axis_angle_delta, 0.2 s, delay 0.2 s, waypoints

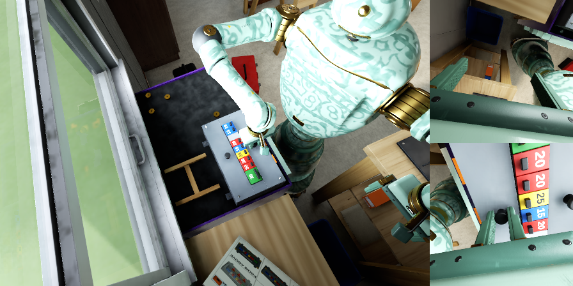R 390 -20 94, 1 0 -100, 96 -28 1, 21. L 347 368 303, -2 0 -100, -23 -97 0, 110. Base. Camera 676 194 907, -20 -35 -91, -77 63 -8

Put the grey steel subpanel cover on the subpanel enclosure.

right position: 0.0 0.0 -0.2; rotation: -0.55 0.84 0.04 0.2; gripper: 3.6
left position: 0.0 0.0 0.1; rotation: -0.92 0.39 -0.04 0.1
base: 0.0 0.0 0.0
